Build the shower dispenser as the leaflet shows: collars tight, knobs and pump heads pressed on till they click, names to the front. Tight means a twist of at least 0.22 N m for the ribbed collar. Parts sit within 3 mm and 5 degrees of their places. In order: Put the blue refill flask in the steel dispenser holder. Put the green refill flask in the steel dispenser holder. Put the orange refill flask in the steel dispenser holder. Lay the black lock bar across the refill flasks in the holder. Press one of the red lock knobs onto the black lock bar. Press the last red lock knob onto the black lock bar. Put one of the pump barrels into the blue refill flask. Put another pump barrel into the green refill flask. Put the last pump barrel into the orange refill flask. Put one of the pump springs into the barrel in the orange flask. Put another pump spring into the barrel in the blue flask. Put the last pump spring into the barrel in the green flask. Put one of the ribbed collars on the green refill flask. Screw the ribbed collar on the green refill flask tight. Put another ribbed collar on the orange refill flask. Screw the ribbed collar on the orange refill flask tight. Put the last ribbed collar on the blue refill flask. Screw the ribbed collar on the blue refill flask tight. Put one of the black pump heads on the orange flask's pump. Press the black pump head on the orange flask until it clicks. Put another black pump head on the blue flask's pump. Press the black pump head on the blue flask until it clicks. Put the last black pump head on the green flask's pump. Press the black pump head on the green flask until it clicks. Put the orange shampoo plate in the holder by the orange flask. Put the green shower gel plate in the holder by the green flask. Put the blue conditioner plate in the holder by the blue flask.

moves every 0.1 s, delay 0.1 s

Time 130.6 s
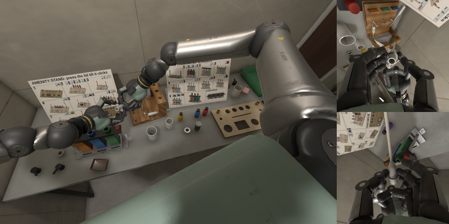C554 R450616345431570481567551446015t500483644i523528646m500515648r477478598e573547348 L447614336531554578453437562033t500526645i523475646m500475646r477476647e366543240 E474555

Lt500491500i500508500m500508500r500509500
Lt500489500i500511500m500511500r500511500
Lt500495500i500510500m500510500r500506500
Lt500494500i500505500m500505500r500506500
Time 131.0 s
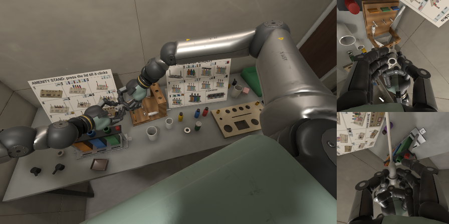C554 R450616345431570481567551446015t500483644i523528646m500515648r477478598e573547347 L447614336531554578453437562016t500517645i523485647m500484647r477486647e366543239 E474555

Lt500497499i500500499m500502499r500502499
Lt500492497i500501499m500504498r500504498
Lt500489495i500503499m500507497r500505498
Lt500488495i500504499m500509497r500505498
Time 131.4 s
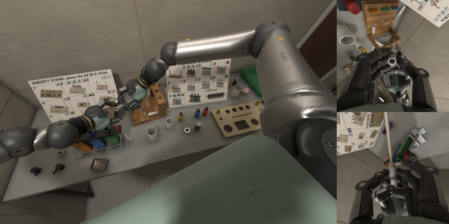C554 R450616345431570481567551446015t500483644i523528646m500515648r477478598e573547347 L447614336531554578453437562014t500515645i523488646m500483647r477490646e366543239 E474555

R501499499 Li500504498m500511496
Li500503499m500512496r500503499
Lm500513496
hold
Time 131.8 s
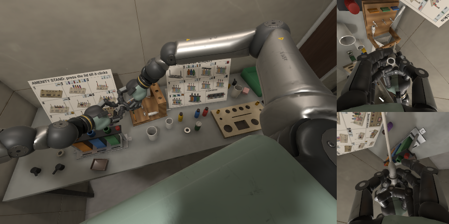C554 R450616345431570481567551446015t500483644i523528646m500515648r477478598e573547347 L447614336531554578453437562013t500513644i523492644m500482647r477494644e366543240 E474555

hold
Rt500494499m500503499r500501499
Rt500495499
Rt500495498m500503499
Rt500492500m500504500
